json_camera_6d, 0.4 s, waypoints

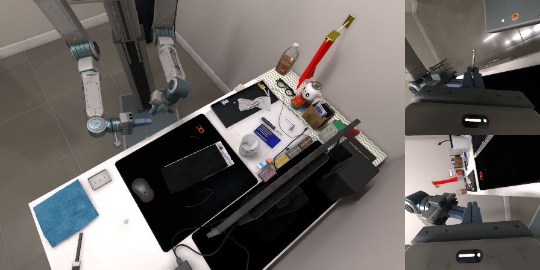R -238 -59 963, 89 -13 44, -32 49 81, 1. L -224 -101 982, -65 39 65, 76 33 55, 4. Camera 1720, 6 -46 -89
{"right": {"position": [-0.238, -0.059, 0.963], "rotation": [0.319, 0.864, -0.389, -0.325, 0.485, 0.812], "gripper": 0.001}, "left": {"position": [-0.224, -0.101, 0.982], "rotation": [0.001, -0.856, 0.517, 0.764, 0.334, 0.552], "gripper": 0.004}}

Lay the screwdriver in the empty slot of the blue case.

{"right": {"position": [-0.238, -0.059, 0.963], "rotation": [0.319, 0.864, -0.389, -0.324, 0.485, 0.812], "gripper": 0.019}, "left": {"position": [-0.224, -0.101, 0.982], "rotation": [0.002, -0.855, 0.518, 0.765, 0.335, 0.550], "gripper": 0.004}}
